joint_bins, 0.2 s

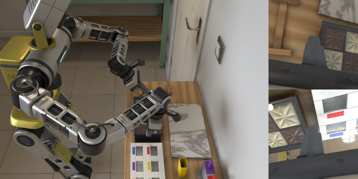R joints 80 30 -82 80 -93 98 43, 480 -149 890, -17 -2 -99, 13 -99 0, 0. L joints 60 34 -77 125 -154 100 86, 445 105 891, 64 8 -76, 13 -99 0, 0. Torso joints 383. Base. Camera 509 -880 1811, -9 73 -68, 99 12 0

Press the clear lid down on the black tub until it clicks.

126 128 128 147 129 128 147 7 146 118 115 109 138 118 134 0 129 128 128 128
